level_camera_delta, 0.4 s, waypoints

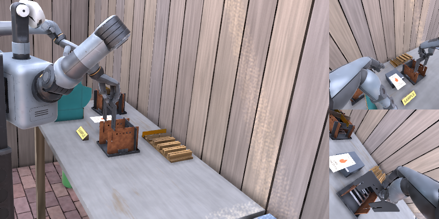R -196 511 1504, 15 98 -12, 75 -4 66, 0, tips 17 41 123, 24 56 125, 6 53 124, -13 50 121. L -414 420 1758, 18 89 -43, -95 4 -31, 96, tips 17 13 122, 29 -106 123, 6 -107 125, -18 -107 121. Camera 751, 3 33 94, 100 -10 0

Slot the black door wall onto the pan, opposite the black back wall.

R505503496500501500500t506535481i498476488m500492496r501493496 L501500500
